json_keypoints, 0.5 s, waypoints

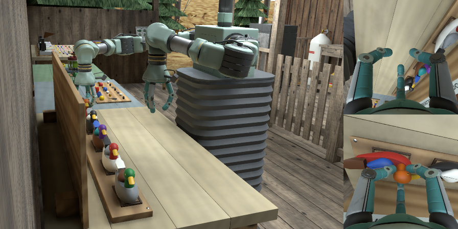R 613 -157 89, -1 0 -100, 35 94 0, 25, tips 0 -20 146, 19 11 146, -17 10 146. L 437 293 184, 0 0 -100, 62 78 0, 43, tips 0 30 147, 26 -15 146, -25 -14 146. Base. Camera 830 1421 507, -36 -89 -28, -93 36 4
{"right": {"points": [614.1, -157.4, 209.0, 605.6, -178.4, 89.0, 621.1, -136.2, 89.0], "thumb": [0.0, -20.0, 145.5], "index": [18.9, 10.7, 145.7], "middle": [-17.3, 9.7, 145.8]}, "left": {"points": [437.5, 292.7, 304.0, 457.0, 317.6, 184.0, 417.6, 267.9, 184.0], "thumb": [0.0, 30.1, 146.7], "index": [25.9, -14.8, 146.3], "middle": [-25.3, -14.5, 146.5]}, "base": [0.0, 0.0, 0.000]}

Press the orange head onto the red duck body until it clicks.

{"right": {"points": [613.5, -157.1, 240.6, 601.7, -187.2, 120.6, 624.1, -126.6, 120.6], "thumb": [0.0, -30.0, 145.8], "index": [27.2, 15.6, 146.9], "middle": [-26.0, 14.9, 146.1]}, "left": {"points": [437.5, 292.7, 304.0, 456.9, 317.5, 184.0, 417.5, 267.8, 184.1], "thumb": [0.0, 30.4, 145.8], "index": [26.0, -14.7, 146.2], "middle": [-25.4, -14.8, 146.1]}}
